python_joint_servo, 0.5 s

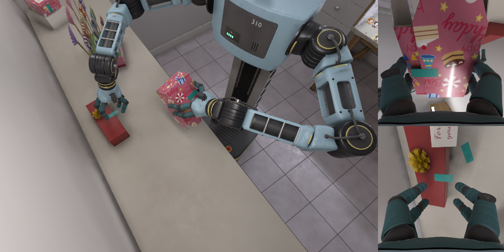R joints 76 50 -80 88 -107 76 49, 586 -259 956, 27 4 -96, -95 19 -26, 51, tips 19 -34 131, 19 34 131, -19 34 131, -19 -34 131. L joints 72 51 -80 121 -71 38 53, 395 -32 1053, 0 -87 -50, 100 0 0, 111, tips 19 61 130, 19 -67 130, -19 -66 131, -19 61 131. Torso joints 730. Base. Camera 683 261 1680, -31 -30 -90, -67 75 -2
right.servo_j([1.332, 0.872, -1.388, 1.532, -1.866, 1.319, 0.848])
right.gripper.move(0.051)
right.move_thumb(0.019, -0.034, 0.131)
right.move_index(0.019, 0.034, 0.131)
right.move_middle(-0.019, 0.034, 0.131)
right.move_ring(-0.019, -0.034, 0.131)
left.servo_j([1.250, 0.895, -1.402, 2.111, -1.237, 0.660, 0.927])
left.gripper.move(0.111)
left.move_thumb(0.019, 0.061, 0.130)
left.move_index(0.019, -0.067, 0.130)
left.move_middle(-0.019, -0.066, 0.131)
left.move_ring(-0.019, 0.061, 0.131)
torso.move(0.730)
base.move(0.000, 0.000, 0.000)

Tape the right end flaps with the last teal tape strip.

right.servo_j([1.279, 0.832, -1.411, 1.466, -1.903, 1.257, 0.844])
right.gripper.move(0.043)
right.move_thumb(0.019, -0.030, 0.131)
right.move_index(0.019, 0.030, 0.131)
right.move_middle(-0.019, 0.030, 0.131)
right.move_ring(-0.019, -0.030, 0.131)
left.servo_j([1.250, 0.897, -1.402, 2.113, -1.236, 0.660, 0.926])
left.gripper.move(0.096)
left.move_thumb(0.019, 0.036, 0.134)
left.move_index(0.018, -0.032, 0.136)
left.move_middle(-0.020, -0.029, 0.136)
left.move_ring(-0.020, 0.031, 0.134)
